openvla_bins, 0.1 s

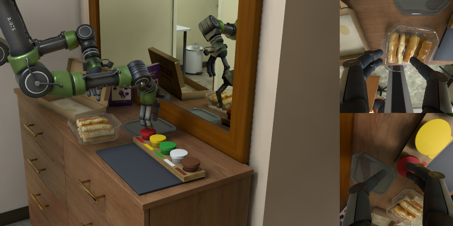R -68 31 1682, 5 88 48, -39 46 -80, 40, tips 0 -29 146, 12 28 147, -12 28 147. L -298 -73 1773, 0 95 31, 47 27 -84, 58, tips 0 38 146, 12 -37 146, -12 -37 147. Base. Camera 1588, 2 -94 -34

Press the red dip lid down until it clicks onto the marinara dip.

128 131 129 128 128 128 82 128 128 128 128 128 128 128 128 128 128 128 128 128 128 128 118 128 128 128 128 128 128 128 128 128 128 128 128
